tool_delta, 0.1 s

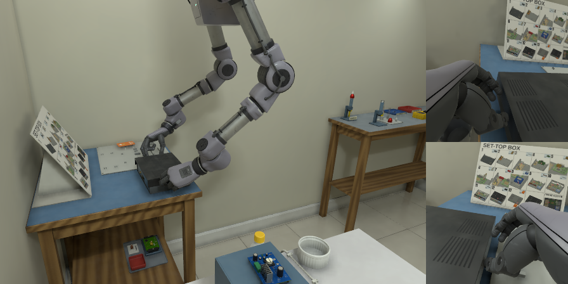R -260 517 1236, 1 83 -55, -93 -19 -30, 38, tips 14 20 125, 23 73 125, 5 72 125, -11 40 66, -27 38 60. L -152 519 1005, -39 71 58, 85 4 53, 32, tips 15 -25 123, 23 -73 125, 5 -70 124, -11 -40 65, -27 -38 59. Base. Camera 566, 0 34 94, 100 -1 0

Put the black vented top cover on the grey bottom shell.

R501499506500501499502t502499501i500501501m500501500r500500500l500500500 L500500506500501501487t501492499i500506499m500504499r500500497l500500498 B500500500
